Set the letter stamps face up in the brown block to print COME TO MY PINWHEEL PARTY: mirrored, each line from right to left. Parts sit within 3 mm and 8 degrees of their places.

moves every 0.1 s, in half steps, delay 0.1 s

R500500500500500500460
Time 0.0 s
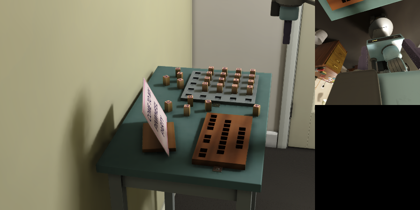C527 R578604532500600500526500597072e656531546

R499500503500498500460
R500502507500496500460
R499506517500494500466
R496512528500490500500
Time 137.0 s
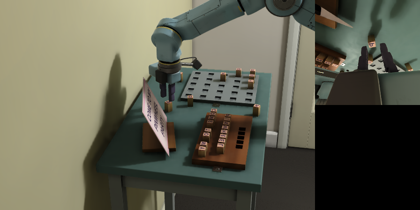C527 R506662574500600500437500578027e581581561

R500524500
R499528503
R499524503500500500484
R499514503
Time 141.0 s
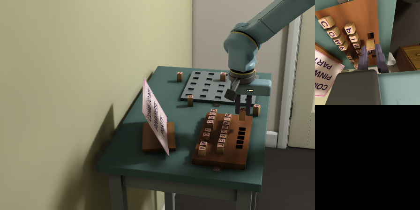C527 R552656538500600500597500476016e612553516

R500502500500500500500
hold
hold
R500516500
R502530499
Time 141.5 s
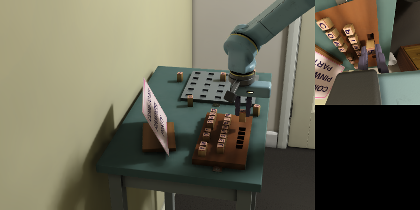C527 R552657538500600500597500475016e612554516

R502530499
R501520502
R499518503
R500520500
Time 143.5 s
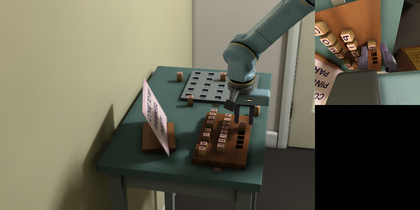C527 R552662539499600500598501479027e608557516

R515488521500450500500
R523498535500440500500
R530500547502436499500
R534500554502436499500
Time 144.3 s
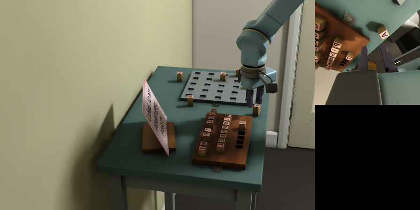C527 R564660557500600500579500562027e613547536

R520504525500448500500
R513506518500460500500
R507508508502478499500
R501508502
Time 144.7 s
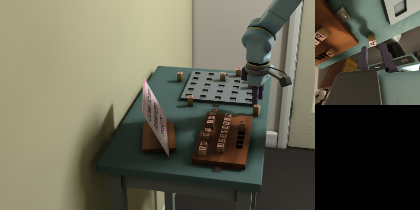C527 R568661562500600500553500585027e615545544

hold
hold
hold
hold
R500512500500498500500
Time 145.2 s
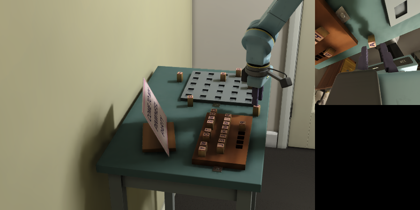C527 R568662562500600501552499586027e614546544

R502524499500496500500
R501528502
R501524502500498500484
R501514502
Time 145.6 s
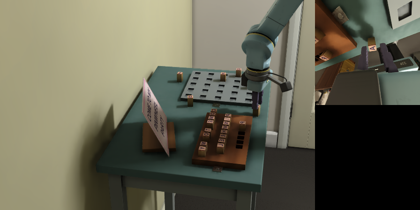C527 R568666562500600501550499587027e612548545

R502504503
hold
hold
hold
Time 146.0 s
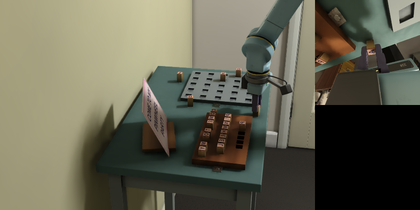C527 R568668563500600500550499587017e610548545

R500480500500500500490
R500460500500502500500
R499456498500504500500
R497464495500508500500
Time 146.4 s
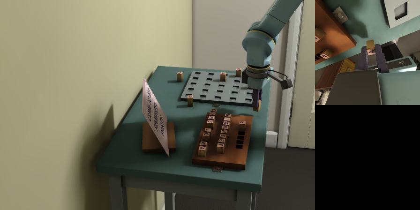C527 R568662563500600501551500586016e614546545

R492468486500520500500
R486470476500536500500
R478482467500550500500
R472494456499560498500
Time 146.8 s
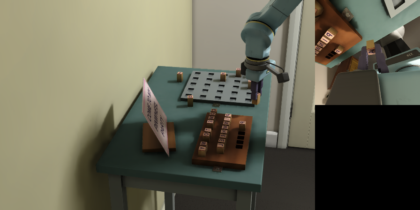C527 R566655559500600501567500574016e618544541

R466500443499564498500
R462500432500566500500
R464500431500564500500
R464502435500564500500e487526435
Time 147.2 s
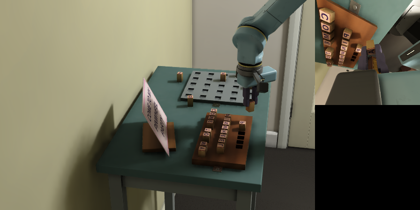C527 R558655546501600500594499535016e615547531

R468502447500562500500e489526442
R475500454499562498500e491522450
R483502468499550498500
R488506479500538500500
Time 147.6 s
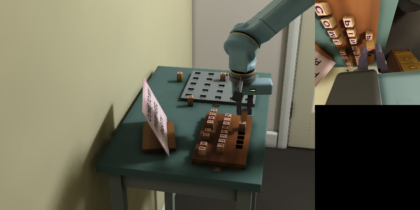C527 R552655535502600500599498489016e613552518

R493508488500522500500
R498508497500508500500
R500506500
hold
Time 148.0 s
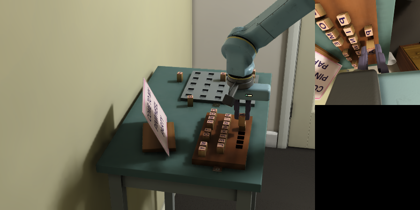C527 R551657533501600500597499476016e612555514

R500500500
hold
R500502500
R501516502
R501530502
R500530500
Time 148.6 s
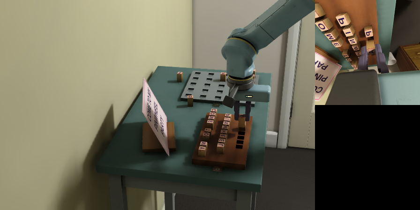C527 R551658533501600500597499476016e611555514

R501522497
R502516499
R500520500
R500530500500502500500
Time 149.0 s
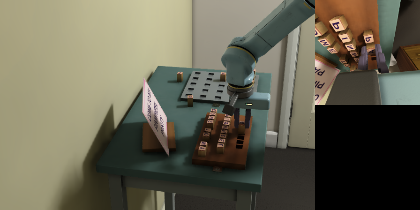C527 R551664533501600500597499476016e608557513

R500534500
R500516500
R498502501
R498498501
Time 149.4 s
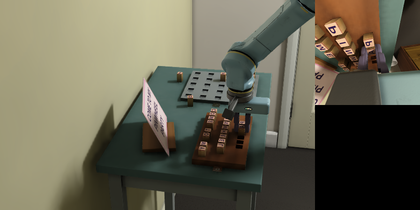C527 R551667533501600500597499475016e606559513

hold
hold
R498498501500500500511
hold
hold
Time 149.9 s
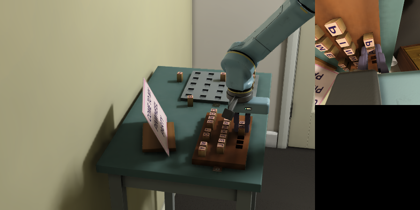C527 R551667533502600500597498475018e606559513

hold
R500494500
R497484499500498500500
R493476504500490500500
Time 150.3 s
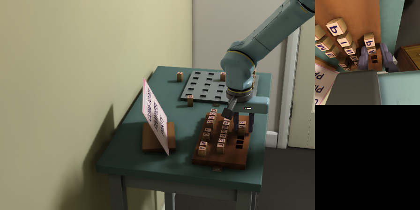C527 R551666533502600500597498475027e607559513

R488472512500478500500
R486476523500464500500
R479486531498448501500
R468496544499438503500
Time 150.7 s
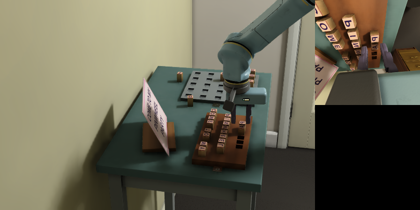C527 R549661535502600500599498487027e608556517

R461502556501436502500
R455502566500436500500
R451500578498436501500
R448500585498436501500
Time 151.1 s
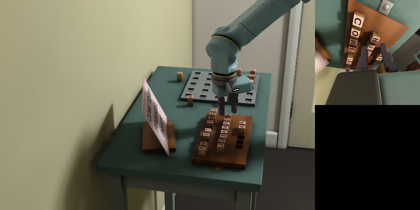C527 R542660545501600500595499532027e601558529

R449500582501436502500
R449500579501436502500
R454500576501436502500
R461500567501436502500
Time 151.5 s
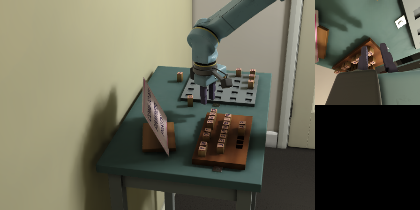C527 R531660563501600500568499573027e594563545

R470500555500436500500
R477502544498442501500
R482504529499452503500
R490506518501466502500
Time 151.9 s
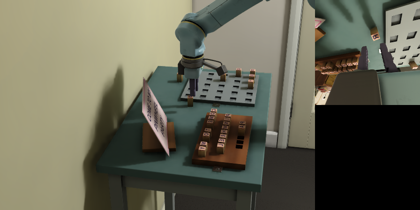C527 R523660578501600500523500597027e590567557

R495508508500484500500
R499508503500494500500
hold
hold
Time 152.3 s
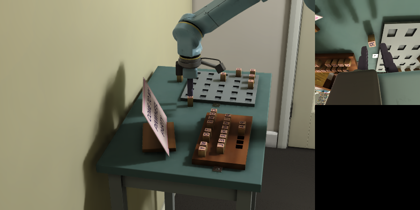C527 R521662581500600500506500600027e589569560

hold
hold
R500512500
R500524500
R500530500
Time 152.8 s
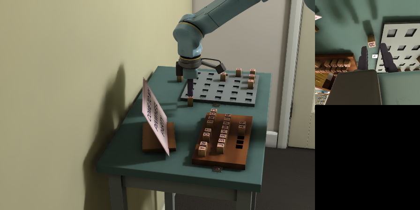C527 R521663581500600500506500600027e589569560

R499524503500500500484
R500514504
hold
R501500502
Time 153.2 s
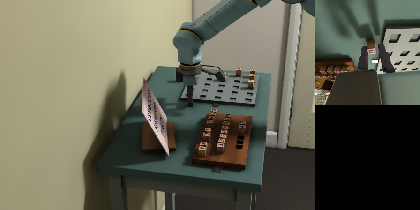C527 R521668581500600500506500600019e587572561

hold
hold
hold
R500500500500500500490
hold
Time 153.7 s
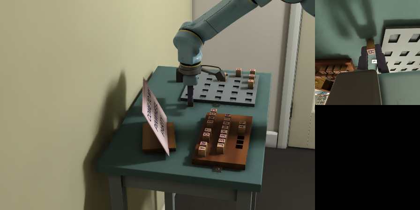C527 R521668581500600500506500600016e587572561

hold
R500480500
R499460498
R501456497500504500500
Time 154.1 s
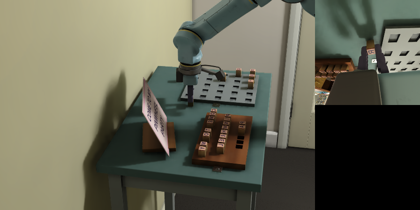C527 R521667581500600500506500600016e587571561

R503464493500508500500
R507468484500520500500
R512470474500534500500
R519482461500548500500
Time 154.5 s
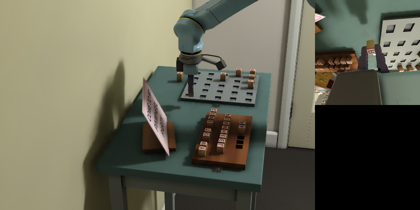C527 R522658580500600500514500599016e591567558

R523494449500558500500
R531500435499564498500e518480436
R538500424499564498500
R543498416500564500500
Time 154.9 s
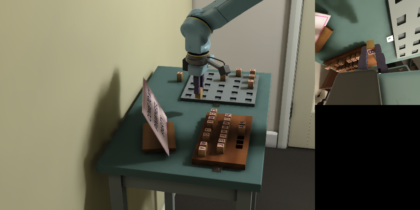C527 R526655571499600500548500588016e594562548

R547500414500564500500
R549500410500566500500
R548500413499564498500
R546500417499564498500
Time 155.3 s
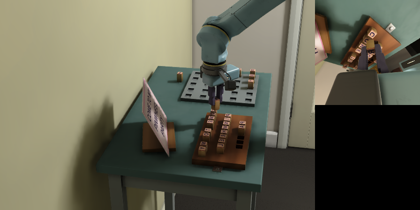C527 R536655552499600500583500556016e602557532

R541500424500564500500
R535500437500564500500
R530500452499560498500
R521502464499548498500
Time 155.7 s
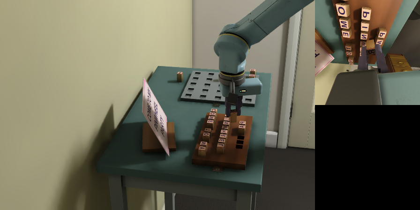C527 R545655535499600501599501510016e610554519

R515506475500536500500
R508508486500522500500
R504510495
hold
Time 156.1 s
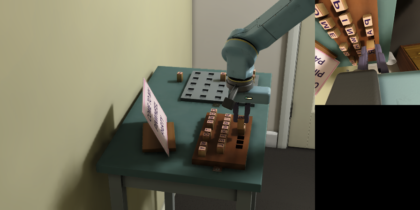C527 R549656528500600501597500477016e613555513

hold
hold
R500516500
R500530500
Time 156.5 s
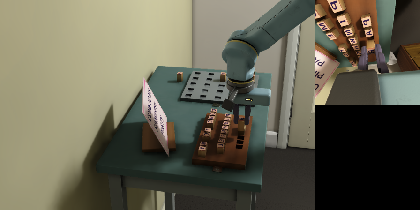C527 R550657528500600500597500475016e612555513

R500530500
R500522500
R500518500
R500520500
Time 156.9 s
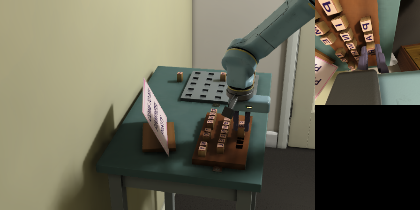C527 R550663528500600500597500476016e609557512

R500528500
R500534500
R500518500
R498502501
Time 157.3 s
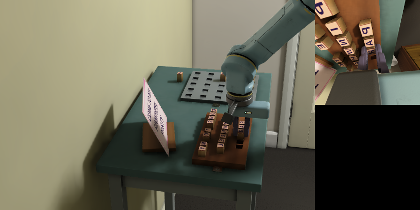C527 R550666527500600500597500476016e607559512

R498500501
hold
hold
R498498501501500502511
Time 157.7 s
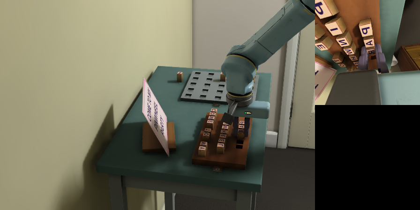C527 R550666527500600500597500476016e607559512

hold
R500500500
hold
R500494500
